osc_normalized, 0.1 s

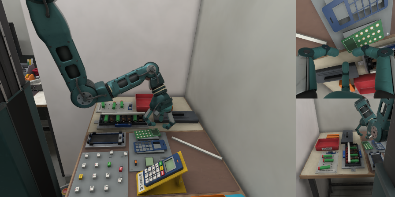R 453 23 43, 3 4 -100, -60 80 1, 36, tips 0 -26 136, 23 13 137, -23 13 137. Base. Camera 280 -575 496, 17 87 -46, 99 -16 5

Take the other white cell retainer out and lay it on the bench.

[-0.118, 0.097, 0.010, -0.010, 0.006, 0.068, 0.51, 0.000, 0.000, 0.000, 0.000, 0.000, 0.000, 0.000, 0.000, 0.000, 0.000, 0.000, 0.000]
